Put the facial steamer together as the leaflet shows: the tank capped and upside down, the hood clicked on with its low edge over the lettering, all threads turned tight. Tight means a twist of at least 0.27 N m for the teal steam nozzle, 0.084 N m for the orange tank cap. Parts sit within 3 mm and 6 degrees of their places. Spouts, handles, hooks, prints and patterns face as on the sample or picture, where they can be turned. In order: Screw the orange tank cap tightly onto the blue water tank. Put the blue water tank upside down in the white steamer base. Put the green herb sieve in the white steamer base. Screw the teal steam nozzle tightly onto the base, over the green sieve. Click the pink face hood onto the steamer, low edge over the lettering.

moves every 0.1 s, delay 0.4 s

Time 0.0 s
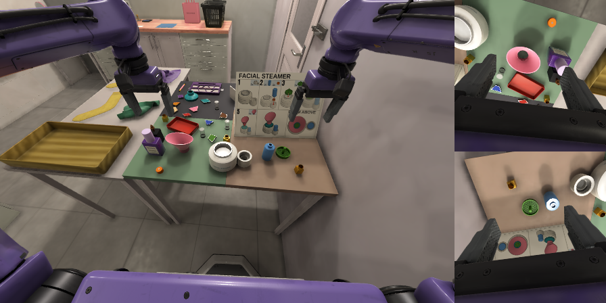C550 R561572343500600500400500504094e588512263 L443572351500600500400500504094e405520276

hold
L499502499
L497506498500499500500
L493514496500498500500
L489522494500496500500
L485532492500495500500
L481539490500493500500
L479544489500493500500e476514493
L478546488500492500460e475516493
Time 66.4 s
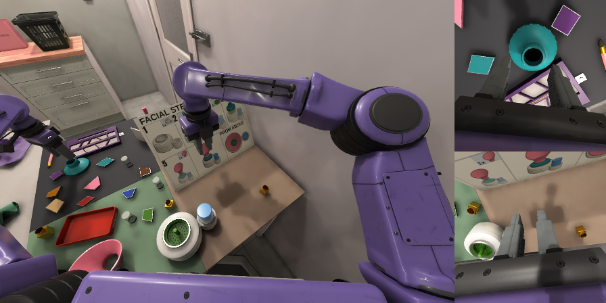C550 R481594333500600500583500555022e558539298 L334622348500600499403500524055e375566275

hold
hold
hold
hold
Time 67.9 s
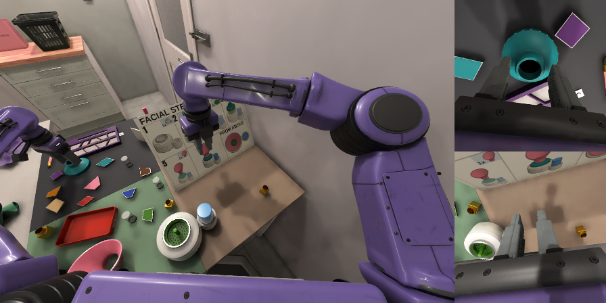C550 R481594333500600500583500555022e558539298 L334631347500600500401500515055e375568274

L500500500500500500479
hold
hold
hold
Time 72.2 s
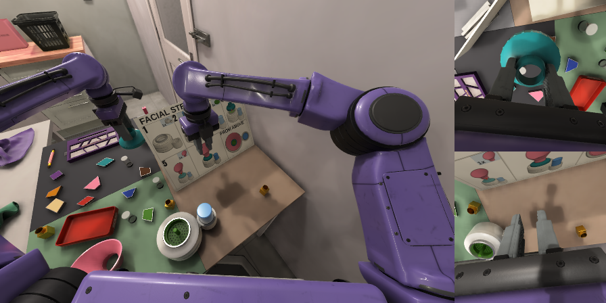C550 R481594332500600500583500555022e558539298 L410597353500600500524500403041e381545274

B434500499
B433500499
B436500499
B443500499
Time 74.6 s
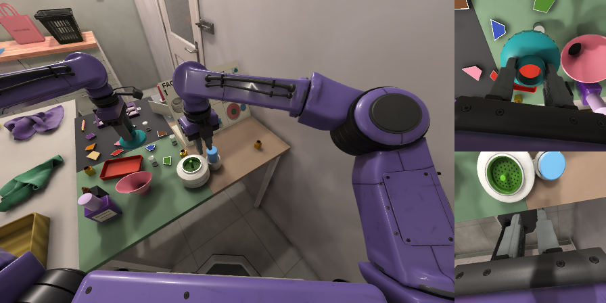C550 R481594333500600500583500555022e558539298 L410596353500600500523500403041e389532273

hold
hold
hold
hold
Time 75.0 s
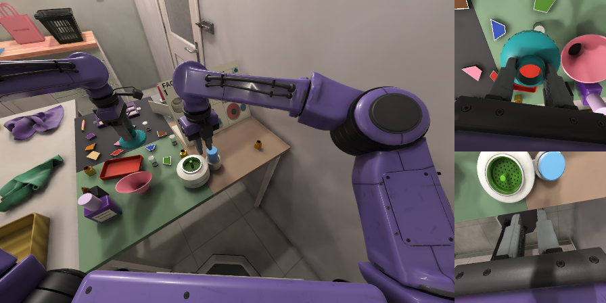C550 R481594333500600500583500555022e558539298 L410597353500600500524500403041e399522273

R501500500500501500500
R502501502499505502500 L505499499
R503504505498511505500 L510500497500499500500
R505508509494522509500 L520501494
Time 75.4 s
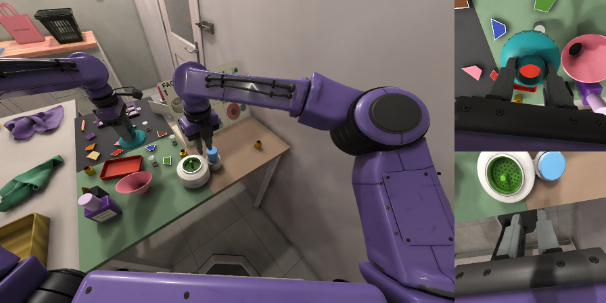C550 R481594333500600500583500555022e558539298 L410597353500600500524500403041e401520273

R507512513491533513500 L529502491500498500500
R510514518486544516500 L540503488500497500500
R511516521483551518500e534516505 L546503486500497500500e517489497
R512517523478554518500 L550503485500497500500e519489498
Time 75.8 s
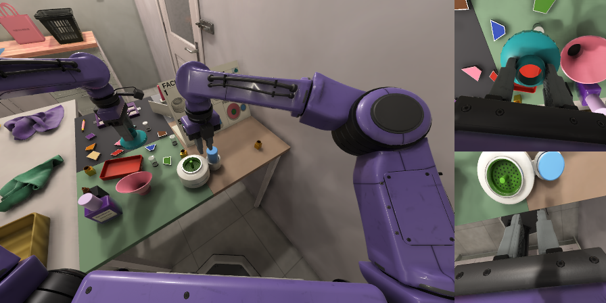C550 R482595334497600499587503550022e559539298 L412597353500600500524500403041e402520273

R513518523475554518536 L551503485500497500500e520490499
R513517524471553516500 L552504485500496500500e522489500
R513516524468551515500 L552504484
R512517523464549513500 L552504484500496499500
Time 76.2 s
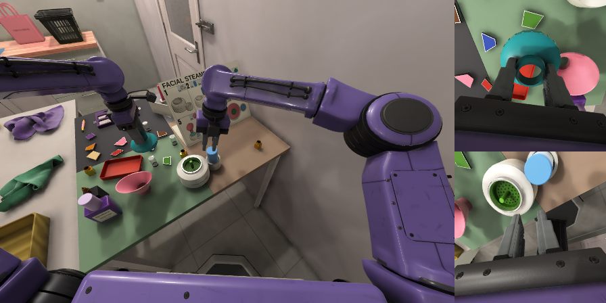C550 R484599339478597490597523504022e567542300 L423598349500600500527500404041e406517271

R511519521462546512500 L552504484500497499500
R509520518464539510500 L550504485499496499500e526493502
R507521514469531509500 L549503485e525494502
R504518509478521506500 L544503487500497500500e522496502
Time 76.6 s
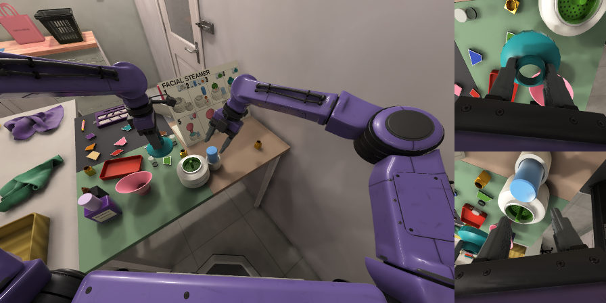C550 R488605346452586481576530442058e576549301 L440599345499600500530501405041e413513271

R502515505486513504500 L538503488500498500500
R501509502 L528502491500498500500
L519501494
L510500497
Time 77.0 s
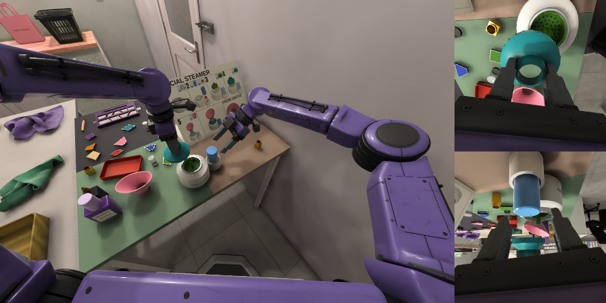C550 R491611352434571475542507409058e581557302 L456600340500600500534500406041e421510271

hold
hold
hold
R498501499 L500503500500499500500
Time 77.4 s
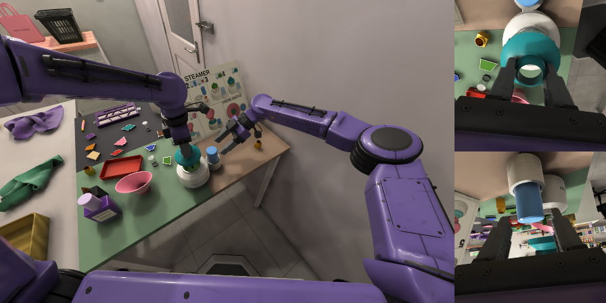C550 R492614353430567475534500406058e582561303 L465601337500600500536500407041e427509272

R496503498 L500507499500498500500
R492507497 L499514499500497500500
R488511496 L499520499500496500500
R484515495 L499524499500496500500
R482517494 L499526499e515502507
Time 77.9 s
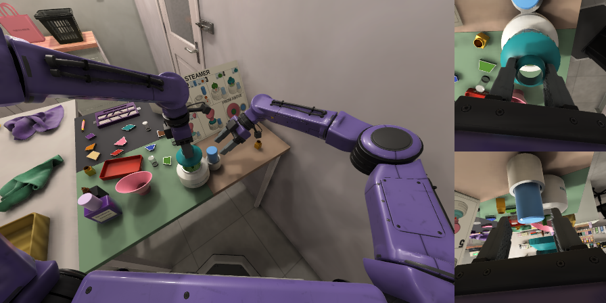C550 R491614353430567475534500406058e582561303 L465601337500600500536500407041e428509272

R482517493 L499524499501498500500
R484515493 L499521500
R488511495 L500516500
R491508496 L500513500
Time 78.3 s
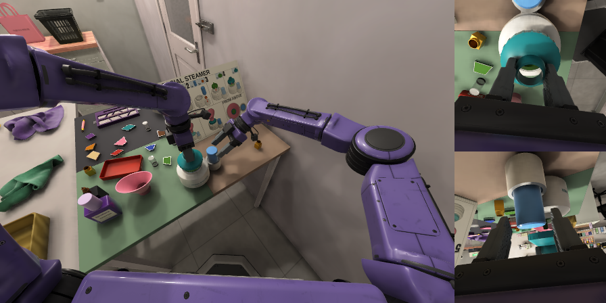C550 R488618352430567475534500406058e580562303 L465607337500600500540500408041e429510274

R494505498 L500509500
L500507499
hold
hold
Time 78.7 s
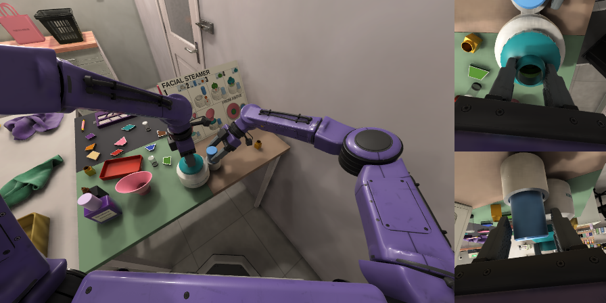C550 R483622350430567475534500406058e577564305 L465614337500600501541501409041e433510276

hold
R500500501500500499483
hold
hold
R500500501500500500500
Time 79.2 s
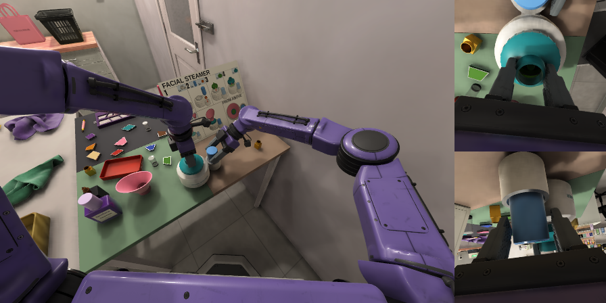C550 R482623350430567475534500406058e577565305 L465615337500600501541501409041e433511277

hold
hold
hold
hold
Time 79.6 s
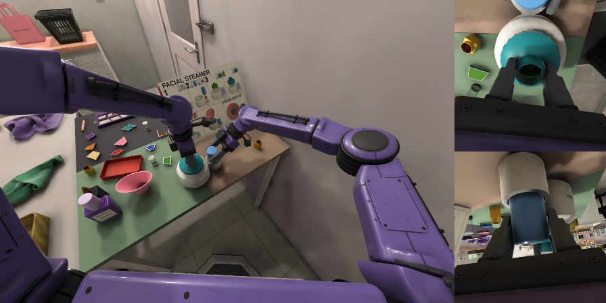C550 R482623350430567475534500406049e576565305 L465615337500600501541501409041e433511277

hold
R500500501
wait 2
L500507499499505501500
L500507499499512501500
L500507499499525501500
L500507499499536500500e480508510
L500507500499548500500e473512512
L500507500500556500500e468515513
L500507500500561500500e467517514
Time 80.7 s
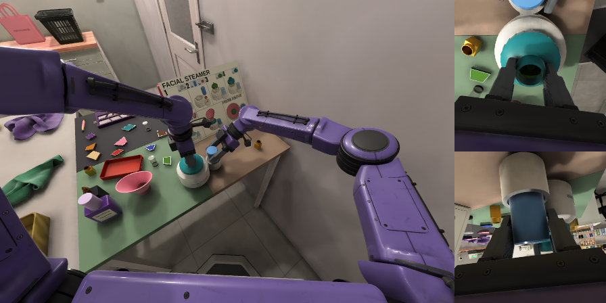C550 R482623350430567475534500406049e576565305 L465615337500600501535501406041e433511277

L500507500500563500500e467519514
L500507500499563500500e468521514
L500507500499563500500e469523513
L501507500499563500500e471524513
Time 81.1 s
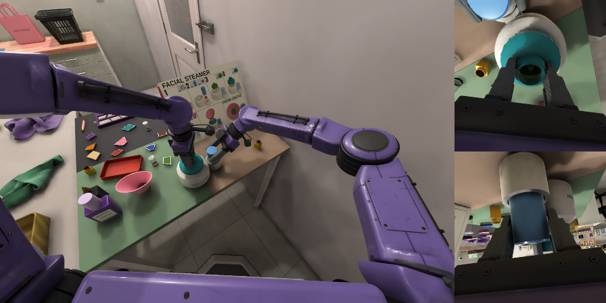C550 R482623350430567475534500406049e576565305 L465615338500600501486501401041e426513279

L501507500499563500500e473525513
L501507500499563500500e475525513
L501507500499563500500e477525512
L501506500499564500500e479526511
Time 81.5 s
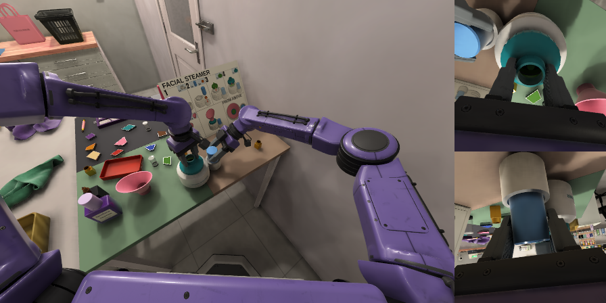C550 R482623350430567475534500406049e576565305 L465615338500600501427501432041e416519283

L501506500499564500500e481526511
L501506499500564500500e482526510
R500500501 L501506499500563500500e484525510
L501506499500563500500e486525509
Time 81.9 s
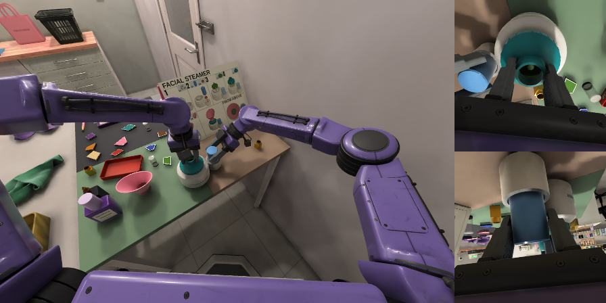C550 R482623350430567475534500406049e577565305 L465615338500600501400500494041e408526286

L501506499500563500500e488524508
L501506499500563500500e489524508
L501506499500564500500e490523507
L501506499500564500500e491523507
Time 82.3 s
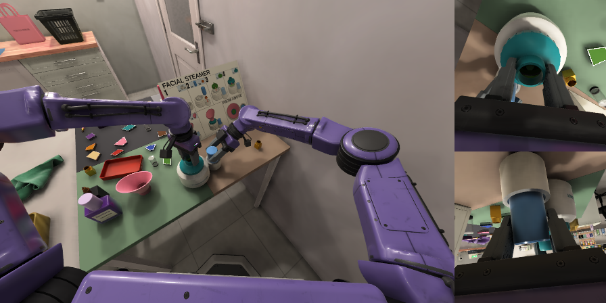C550 R482623350430567475534500406049e577565305 L466615338501600501419500558041e402533289

L501506499500564500500e492521506
L501506499500563500500e492522506
L501506499500563500500e493521506
L501506498500563500500e493521505
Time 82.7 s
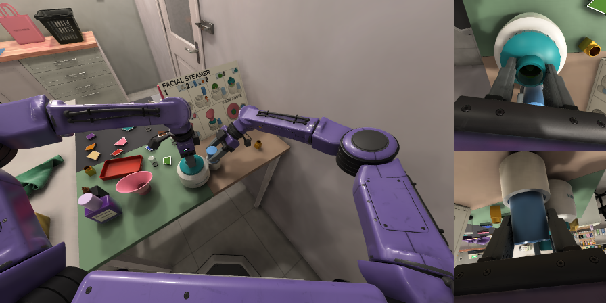C550 R482623350430567475534500406049e576565305 L466615337501600500474500597041e399540291

L501506498500563500500e494521505
L501506498500563500500e494520504
L501506498500563500500e495520504
L500506498500564500500e495520503
